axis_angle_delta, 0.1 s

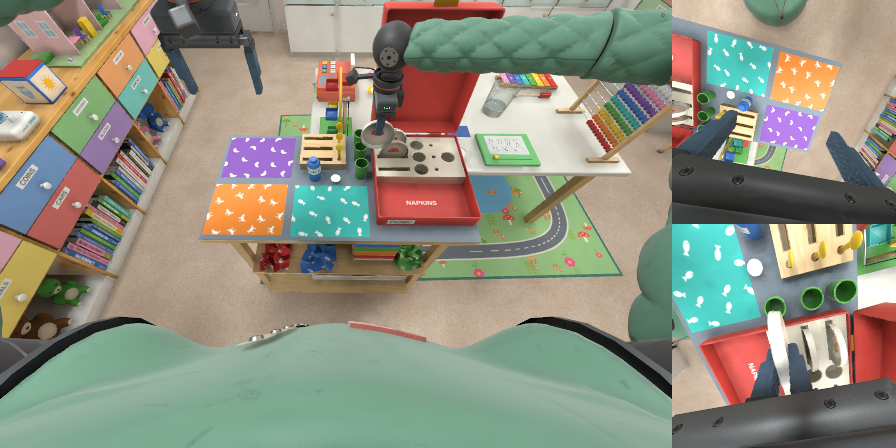R 714 -118 952, 0 0 -100, 100 -1 0, 12. L 578 203 1163, 0 0 -100, 0 100 0, 110. Base. Head 0 60. Camera 130 2 1448, 49 0 -87, 0 -100 0

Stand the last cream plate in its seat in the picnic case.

right position: -0.9 -4.5 -0.3; rotation: -0.63 0.72 -0.29 0.2; gripper: 0.8
left position: 0.0 -0.1 0.0; rotation: 1.00 0.07 0.06 0.1
base: 0.0 0.0 0.0
